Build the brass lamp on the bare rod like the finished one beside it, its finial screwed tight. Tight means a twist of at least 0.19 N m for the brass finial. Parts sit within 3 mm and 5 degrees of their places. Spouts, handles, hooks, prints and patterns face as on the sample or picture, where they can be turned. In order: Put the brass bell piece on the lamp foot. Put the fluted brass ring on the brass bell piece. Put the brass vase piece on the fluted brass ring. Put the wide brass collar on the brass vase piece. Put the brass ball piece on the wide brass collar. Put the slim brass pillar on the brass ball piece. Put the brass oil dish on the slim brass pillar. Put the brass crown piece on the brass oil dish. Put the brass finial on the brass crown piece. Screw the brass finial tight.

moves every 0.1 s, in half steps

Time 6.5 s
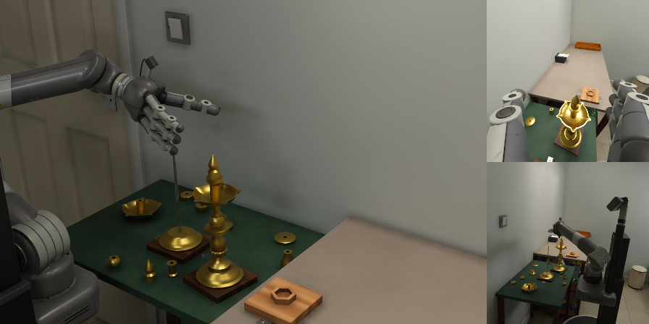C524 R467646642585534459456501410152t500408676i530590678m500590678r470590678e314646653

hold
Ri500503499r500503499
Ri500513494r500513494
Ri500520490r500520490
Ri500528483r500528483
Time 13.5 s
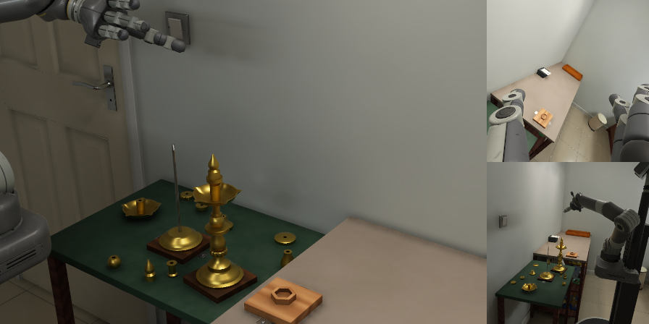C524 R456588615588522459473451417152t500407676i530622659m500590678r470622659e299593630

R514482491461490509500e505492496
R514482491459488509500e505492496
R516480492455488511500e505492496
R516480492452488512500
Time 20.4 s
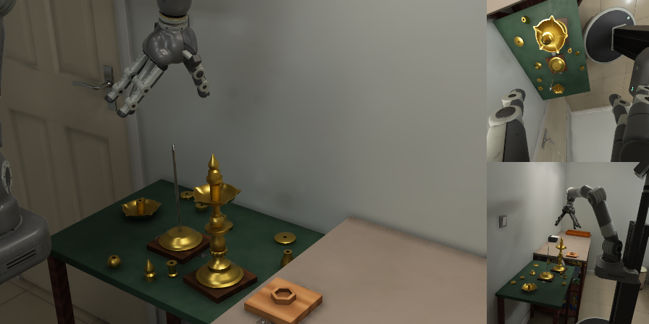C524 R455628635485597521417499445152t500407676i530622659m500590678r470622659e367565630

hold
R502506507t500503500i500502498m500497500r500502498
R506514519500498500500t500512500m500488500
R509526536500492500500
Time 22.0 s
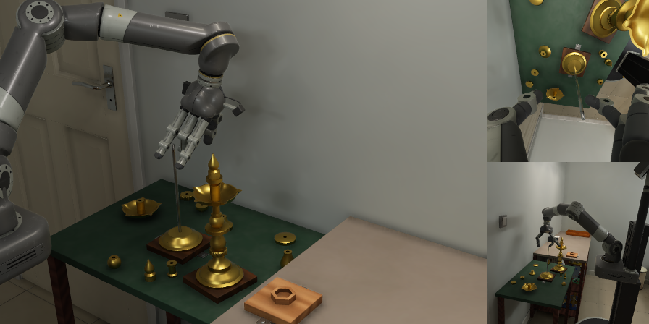C524 R467676676476596510453498412076t500442676i530621660m500540670r470621660e387593658

R518588543501474498500t500510500m500498496
R521590540501474498500t500512493
R521590535501472498500t500512489
R520590534501470498500t500506498i500503497m500496499r500503497
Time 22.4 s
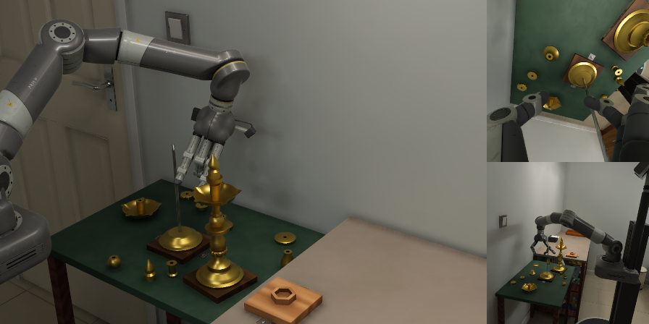C524 R471697684474596505473498404059t500456671i530621660m500538666r470621660e394607664

R520590534501468498500t500509503i500500499m500485495r500500499
R522590531501468498500t500500498i500504496m500501500r500504496
R523586529501466498500t500504496i500504496m500499500r500504496
R522580528501466498500t500497495i500507494m500509503r500507494e529572508
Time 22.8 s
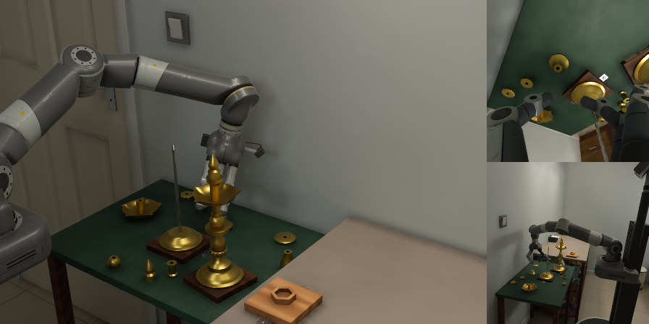C524 R476717691473596498499498400049t500461669i530619662m500534665r470619662e403623667

R518574526501468498500t500498495m500505501e524574508
R515560521501474498500i500505496r500505496e518556503
R512544514501482498500i500502498r500502498
R506526509501490498500i500501499r500501499
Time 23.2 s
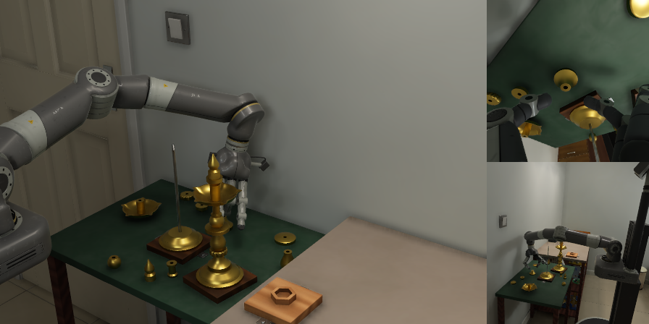C524 R479730696474596493519498402056t500459664i530624658m500538666r470624658e408636668

R502516504
R502506501
R501502498501500498500
hold
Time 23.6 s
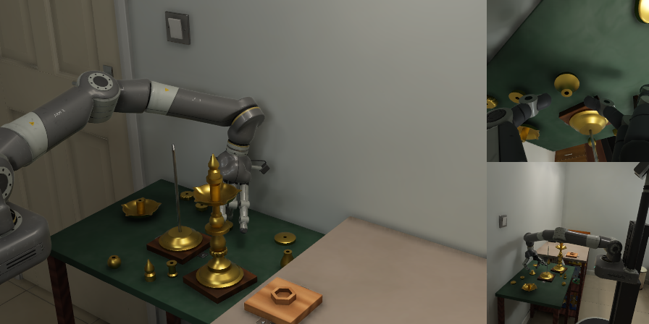C524 R479733696475596493521499402056t500459664i530625657m500538666r470625657e408638668

hold
R499508502
R499518502
R497532500
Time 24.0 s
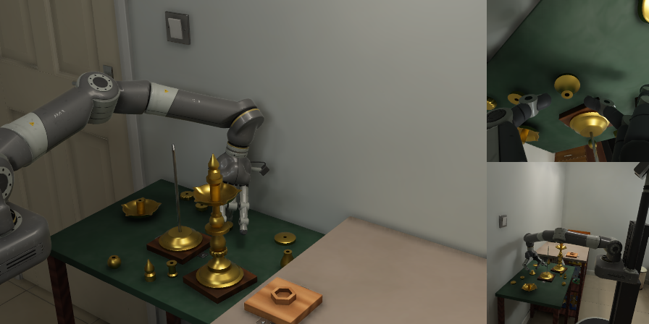C524 R479735696475597493521499402056t500459664i530625657m500539666r470625657e408639668

R498540499
R498536499
R497526498t500502497m500496494
R498516499t500505494m500495494
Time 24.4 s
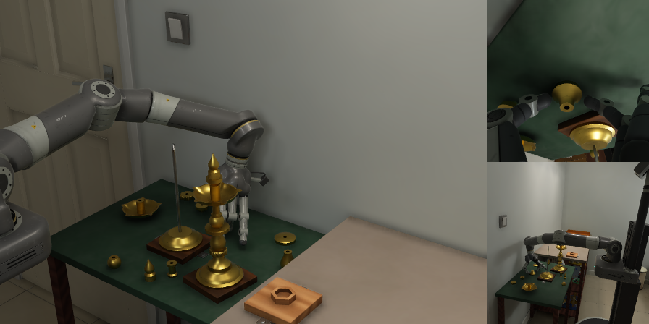C524 R479742696475596493521499402054t500460663i530625657m500537665r470625657e409643668

R499510502m500495496
R500504500m500496499
Rt500502499m500495500
Rm500495499
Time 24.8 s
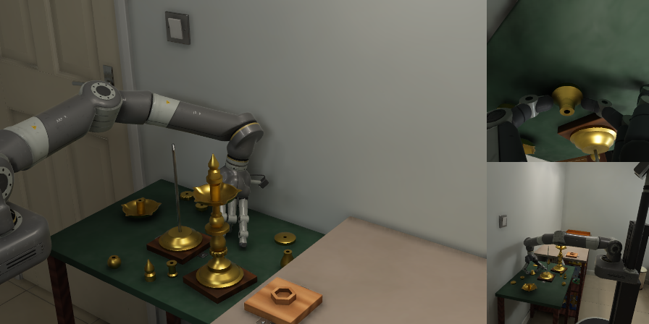C524 R479744696475597493521499402046t500463657i530625657m500532661r470625657e409644668

Rt500502503i500499501m500494498r500499501
Rt500510500i500496504m500484493r500496504
Rt500517496i500493506m500474487r500493506
Rt500519494i500491507m500472485r500491507
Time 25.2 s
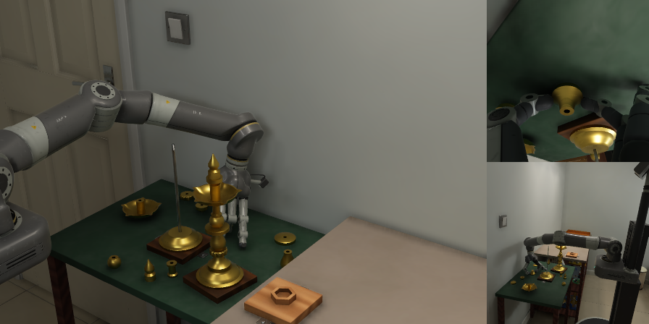C524 R479743696475597494521499402046t500463660i530621661m500532661r470621661e409644668

R499502502498500499500t500519492i500491507m500470485r500491507
Rt500519491i500493505r500494505
Ri500494504r500497502
R499502502i500495504
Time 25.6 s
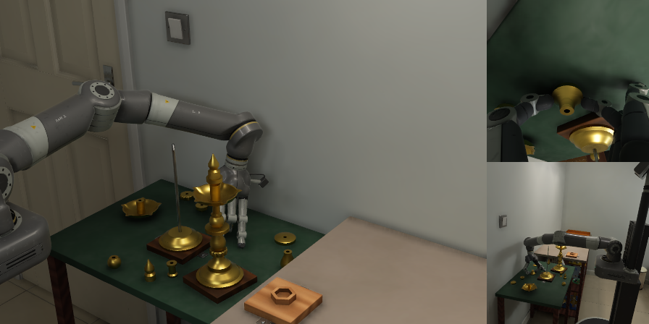C524 R479743696476597492521498402045t500464660i530613667m500532661r470609669e408644669

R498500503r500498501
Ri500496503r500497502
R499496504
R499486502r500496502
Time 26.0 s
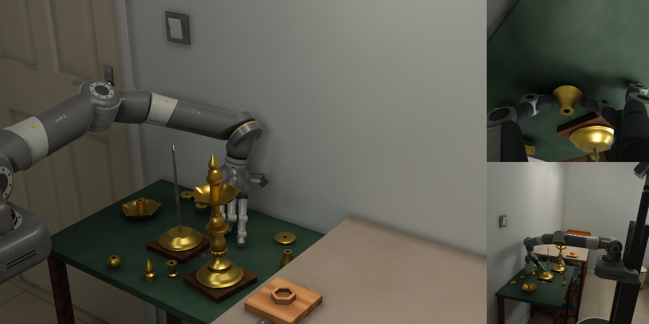C524 R479743696476597492521497402045t500464661i530612668m500532661r470607671e408644669

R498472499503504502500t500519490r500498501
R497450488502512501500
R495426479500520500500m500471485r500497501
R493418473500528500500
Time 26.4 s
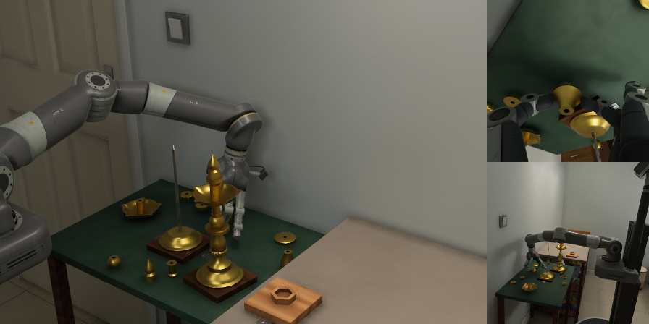C524 R478733694475597495512498401045t500463661i530609670m500532661r470603673e406636669

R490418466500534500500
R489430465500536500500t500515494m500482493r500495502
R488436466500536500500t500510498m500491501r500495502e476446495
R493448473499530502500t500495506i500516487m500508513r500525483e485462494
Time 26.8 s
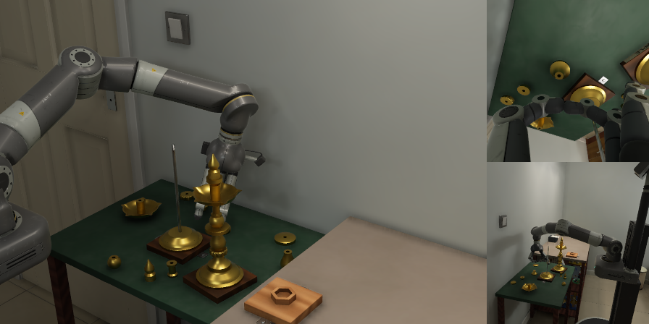C524 R476717686475597503485499401000t500483653i530608670m500503649r470598675e400621668

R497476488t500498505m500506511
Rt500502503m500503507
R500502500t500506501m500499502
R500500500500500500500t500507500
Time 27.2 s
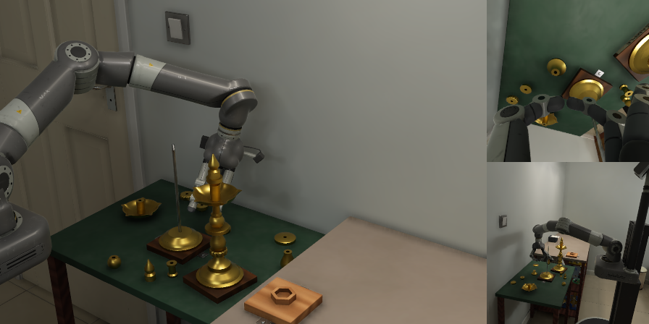C524 R475714685475597504479498402001t500483657i530620661m500507660r470624658e399619668

Rt500506500
R500500500t500501500i500505496m500505500
R502504504500498500500t500491501m500513500
R506510509500496500500t500482500i500503497m500520500
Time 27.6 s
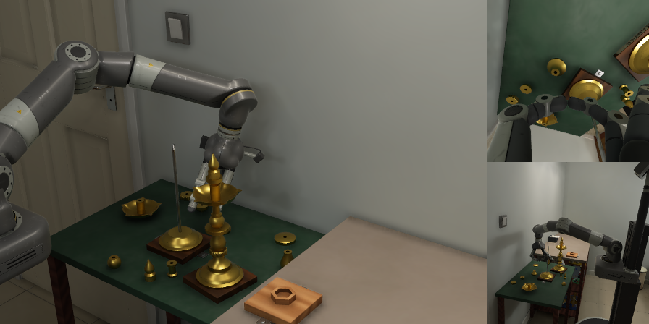C524 R475714685475597504479498402003t500485658i530624658m500512660r470624657e399619668

R510522517499488502500t500476503m500525504
R514534525499480504500t500480506m500520506
R512538524500472507500t500487505
R510538520498468506500
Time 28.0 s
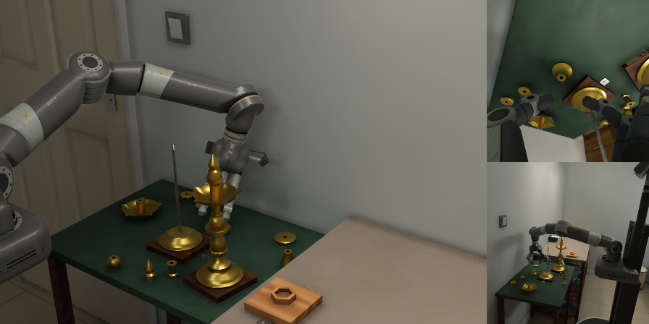C524 R478721690471596499494497400051t500463663i530625657m500537665r470624657e406626667

R505534516498468506500t500497501
R503532512501470506500
R501534508501472506500
R501534506499476504500
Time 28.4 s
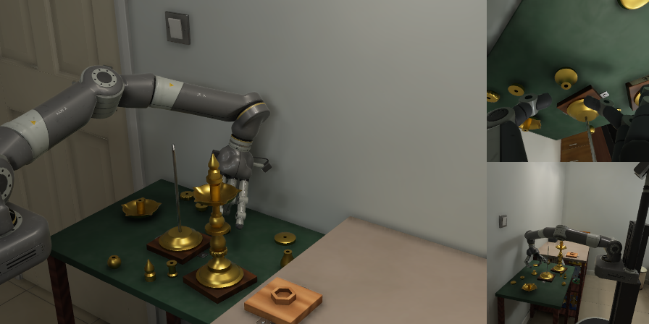C524 R479728692468594491518496402055t500460664i530625657m500538666r470625657e412635665

R499528504499486502500
R499518502500494500500
R500508500
hold
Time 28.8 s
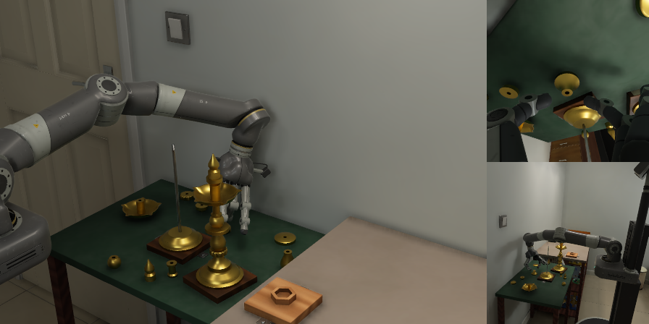C524 R478733693468594488525496403055t500460664i530625657m500538666r470625657e413639665

hold
hold
R498508499
R498520499
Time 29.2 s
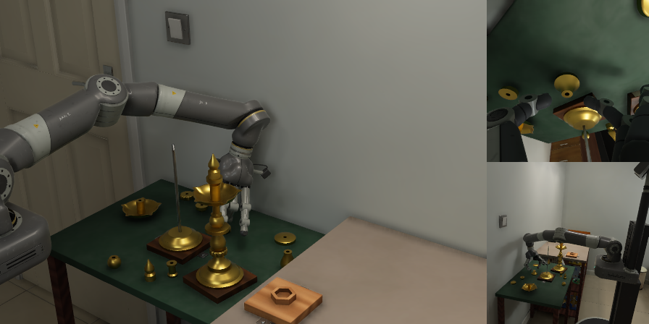C524 R478734693468594488525496403055t500460664i530625657m500538666r470625657e413639665

R496532499
R494538498
R494536498
R497526498
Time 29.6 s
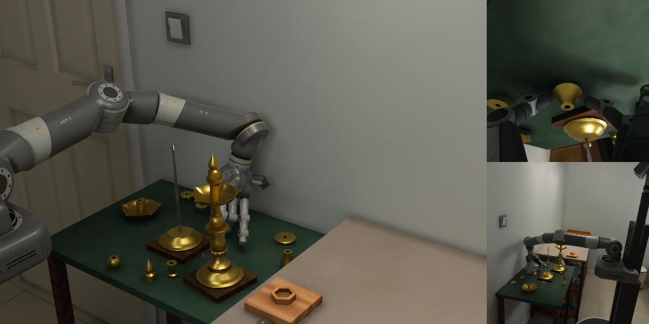C524 R477742692468594488525496403055t500460664i530625657m500538666r470625657e413644666

R498516499
R500510500
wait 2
R500504500
R499504502
Rt500498501
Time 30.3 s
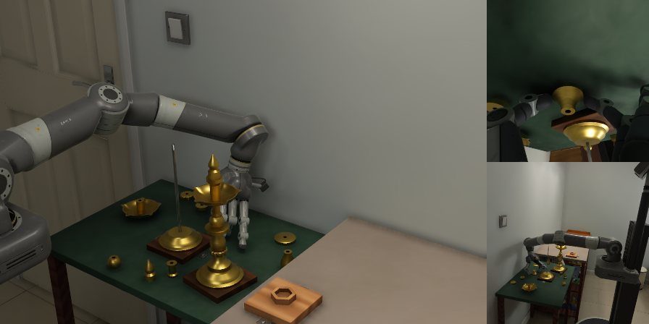C524 R477743693468594488525497403054t500461663i530625657m500538666r470625657e413645666

Rt500502498m500496494
Rt500504495m500495494
R501504498
Rm500496499
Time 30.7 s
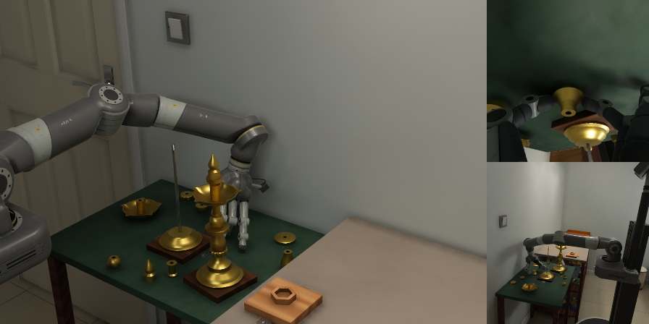C524 R477744693468594488525496403046t500464658i530625657m500534660r470625657e413645666

Rt500500503i500499501m500496499
Ri500496503r500498502
Rt500502500i500494505m500494497r500497503
Ri500494505r500496503
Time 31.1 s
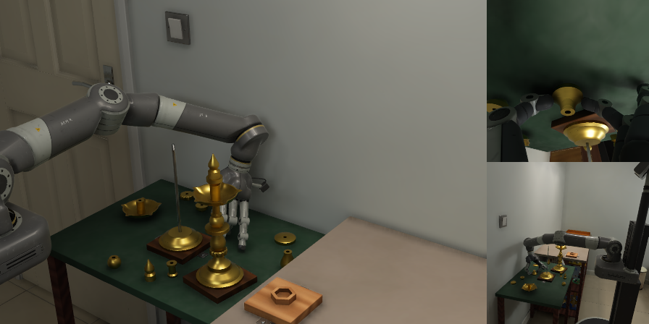C524 R477743693468594488525496403046t500463660i530620660m500533660r470622659e413645666

Rt500503498m500494498
Ri500497502m500494498r500498502
Rt500504498i500497502m500493498r500496503
Rt500505498i500497502m500492497r500495504
Ri500497503m500491497r500497502
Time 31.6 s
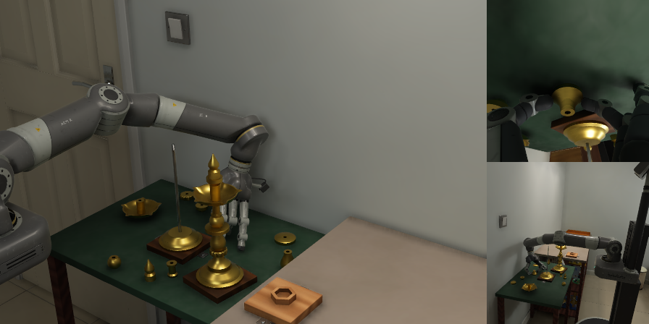C524 R477744692468594488525496403046t500463659i530617663m500533660r470617663e413645666

Rt500506498i500496503r500496503
R500500500m500490497
R500498500t500507497i500496503m500489496r500496503
R499496502t500508497i500495503m500488495r500497502
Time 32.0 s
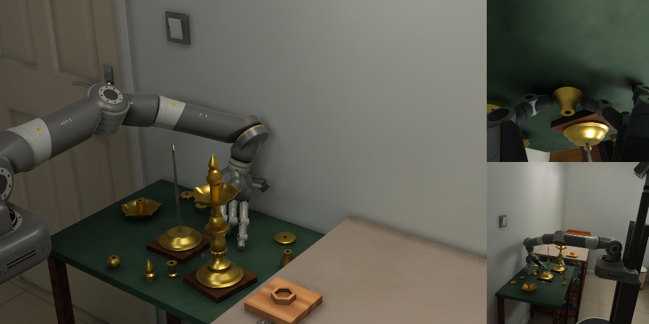C524 R477743692468594488525496403046t500463659i530616664m500533660r470613666e413645666

R499494502
R500488500t500509497i500494504m500486495r500498501
R498480499502502501500t500509496m500485494r500498501
R496462495502506501500
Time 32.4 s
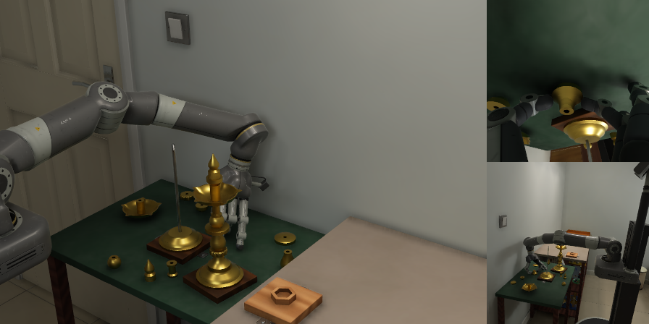C524 R477742692468594488524496403046t500463659i530610668m500532660r470610668e413644666

R493446492500510500500t500511495i500497502m500484493r500498501
R491424489500516500500m500483493r500498502
R487412483500524500500i500497502r500497502e475436504
R484404478500530500500t500512495i500497502m500482492
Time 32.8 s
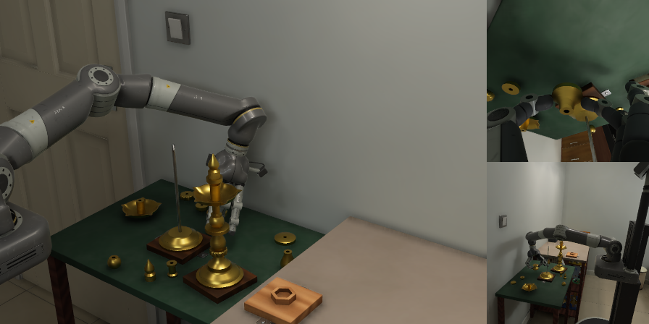C524 R475727690467594493511496401046t500463659i530608669m500532661r470608670e408632667

R480402476500532500500
R482402474499534502500t500513494i500498501m500480491r500498501
R486404472499536502500t500514494i500498501r500498501
R487408473499534502500i500497501m500479490r500497501
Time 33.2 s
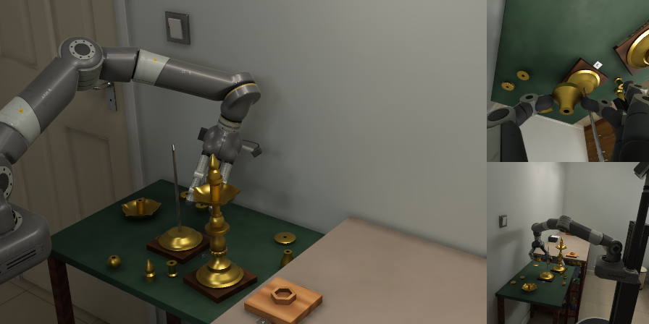C524 R471706685466594502485497401046t500463660i530605671m500532660r470605671e401614665

R486410475499534502500
R486414475499534502500t500515493i500498501m500477489r500498501
R487416473500534500500
R489420475500534500500t500516492i500498502m500476488r500498502e473446476
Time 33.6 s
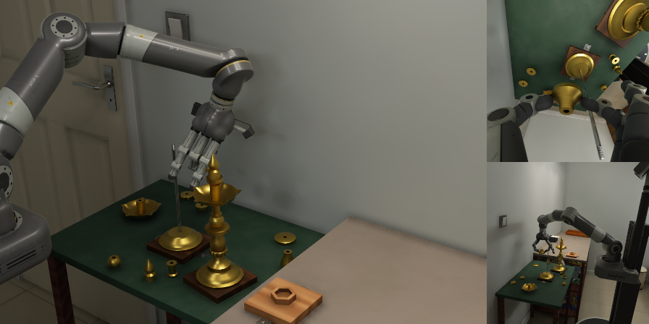C524 R468687680468594511459497409046t500463660i530602672m500532660r470602672e395599659

R490422476499534502500e473452476
R492424477499534502500t500517492i500497502m500474487r500497502
R492426477500536500500
R492430477500534500500t500518491i500498501m500473486
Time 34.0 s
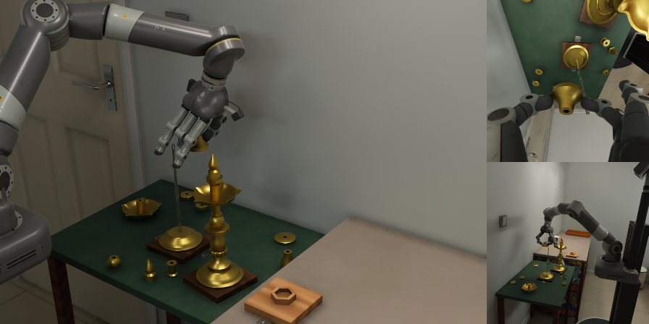C524 R466671675472594520435497424046t500463660i530600674m500532660r470600674e388587653

R494434478499534502500t500519491i500498501r500498501
R495440479499534502500
R496444482500534500500i500497501m500472486r500497501
R495448484500534500500
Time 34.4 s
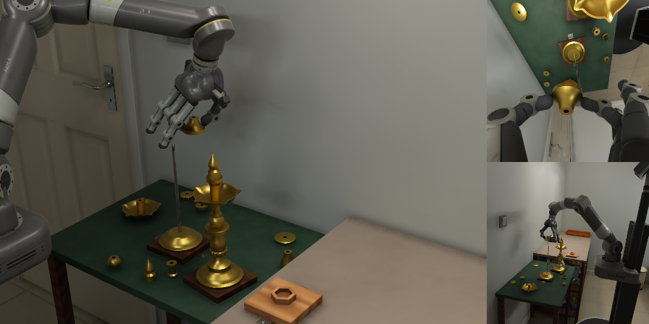C524 R465658670478594526417496444046t500463660i530598675m500532660r470598675e382579646

R493452485502534501500e471478482
R495460486500534500500i500498501r500498501e471482486
R493466490500534500500
R490474493499534502500
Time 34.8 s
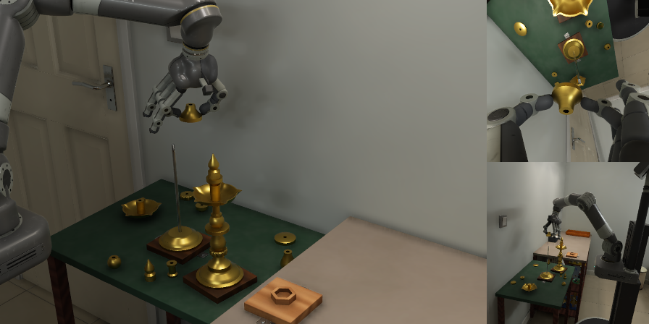C524 R464649668486594532405497468046t500463660i530595676m500532660r470595676e375574642

R491482496499534502500
R490494500500534500500
R483504503500534500500
R478516506500534500500
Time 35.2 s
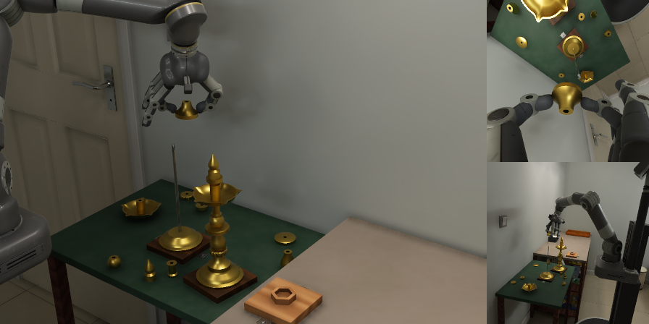C524 R461648668494594534400496495046t500463660i530594677m500532660r470595677e367573642

R473528513498534499500
R470540518498534499500e443526530
R466544520500530500500
R469540515500522500500
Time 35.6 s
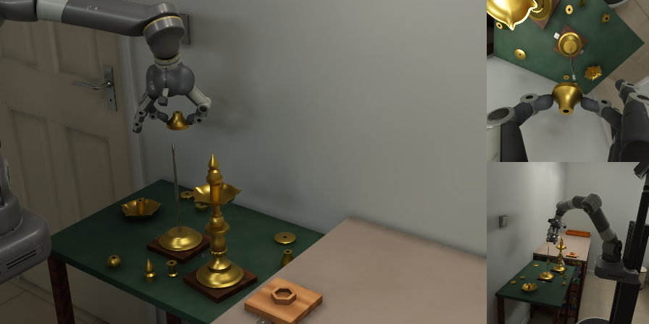C524 R455657671504594534402496520046t500463660i530594677m500532660r470594677e355577648

R476532510500516500500
R485522507499510502500
R492512504
R497504500500500500500
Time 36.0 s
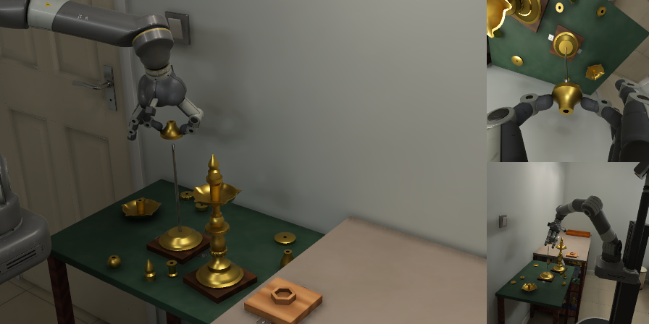C524 R451663673506594534404496528046t500463660i530594677m500532660r470594677e350580650

hold
hold
hold
R500502500498500496500
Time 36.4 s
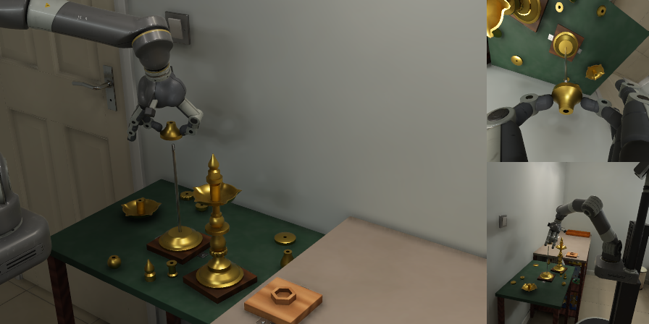C524 R451663673506594534404496528046t500463660i530594677m500532660r470594677e350580650

R500510500498500493500
R500518500498500493500
R501522498498502493500
R500520500
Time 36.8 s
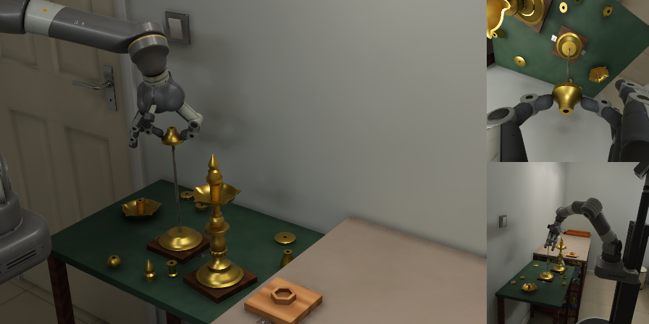C524 R451667673511594532404501529046t500463660i530594677m500532660r470594677e347583653

R499516502500500497500
R500524497501500498500
R500534497503500500500
R501542498506500499500e507514515
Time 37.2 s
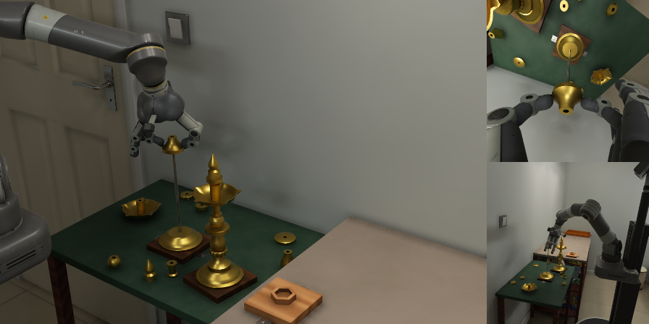C524 R451674673512594533404502529046t500463660i530594677m500532660r470594677e347585654

R500552497507500498500
R500556497508500496500
R498556496510500497500
R500556497
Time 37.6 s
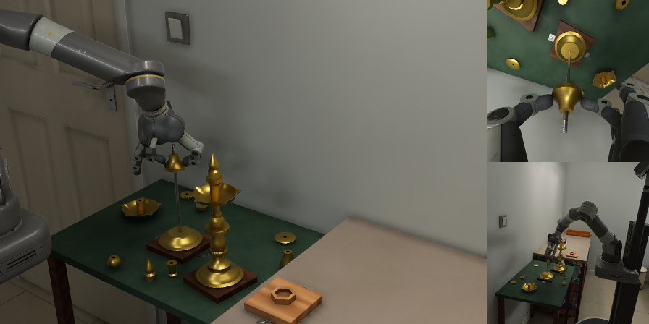C524 R451687673514591539404502529046t500463660i530594677m500532660r470594677e350589658

R500558497e516524522
R498556499501500498500e515528523
R498556499e516528522
R500556497
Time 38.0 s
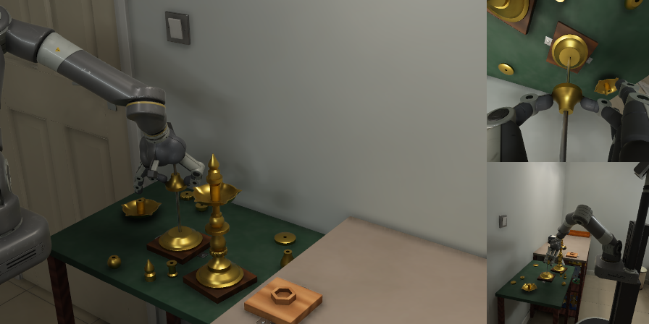C524 R451700673515590540404502529046t500463660i530594677m500532660r470594677e354594663

R500556500
R498556499
R500556497
R500556497e522538521
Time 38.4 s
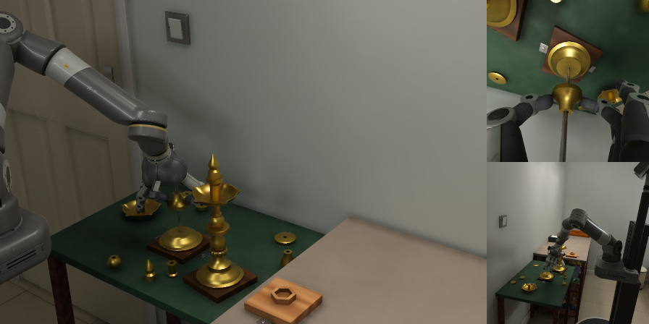C524 R451714673515590540404503529046t500463660i530594677m500532660r470594677e359601667

R500554497e516540522
R498554499
R500550500
R500540500
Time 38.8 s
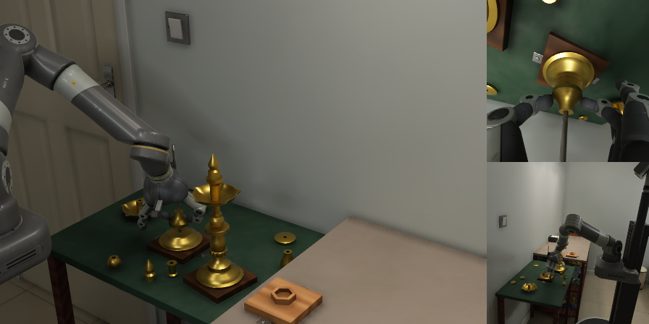C524 R451726673514590540404502529046t500463660i530594677m500532660r470594677e363609672

R500526497
R500514497
R498508499
hold
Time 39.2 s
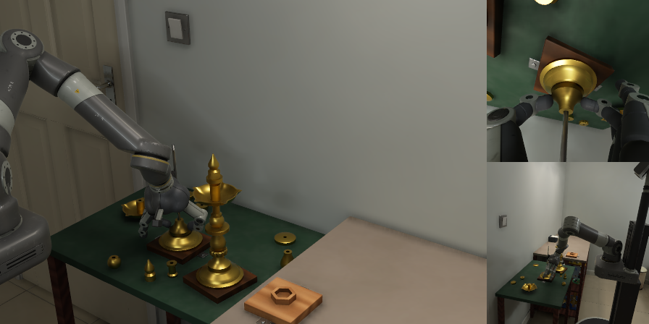C524 R451731673515590540404503529046t500463660i530594677m500532660r470594677e365612673

hold
R500500500t500515494m500478490
Rt500505498m500492497
R500498500t500499501m500501500
Rt500498502m500502500
Rt500496506m500504501
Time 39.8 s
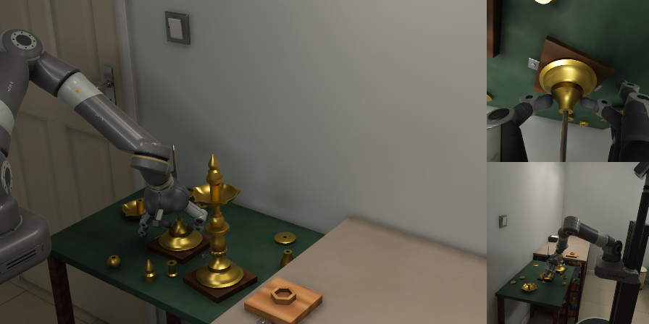C524 R451731673515590540404503529047t500462661i530594677m500532660r470594677e365612673

Rt500494509i500507497m500509510r500507497
Rt500495508i500517491m500509511r500517491
Rt500497504i500517490r500518489
Rt500497502i500516490m500502503r500516490
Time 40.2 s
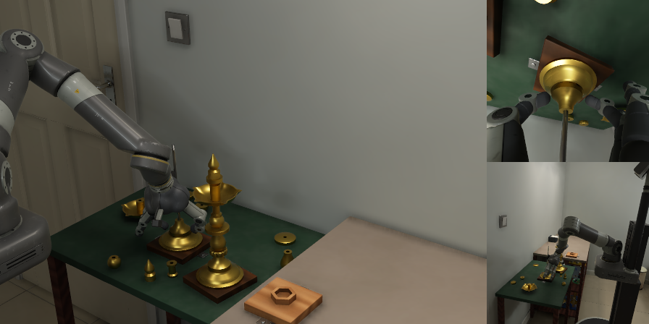C524 R451731673515590540404503529063t500456670i530608670m500542671r470608669e365612673

Rt500499500i500514490r500514490
Rt500501499i500511491r500511491
Rt500503498i500507494
Rt500501499i500504496r500505496
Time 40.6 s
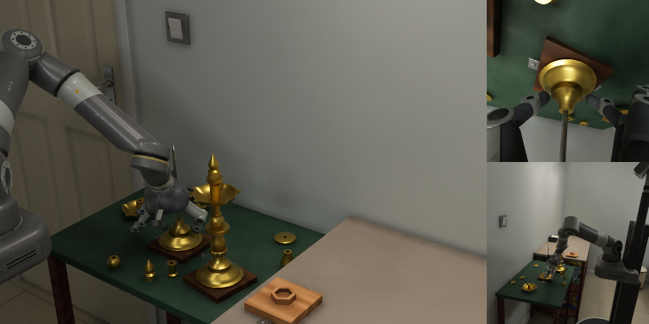C524 R451731673515590540404503529064t500455670i530621661m500543672r470621661e365612673

Ri500505496r500505496
hold
Rr500501499
Ri500501499r500501499
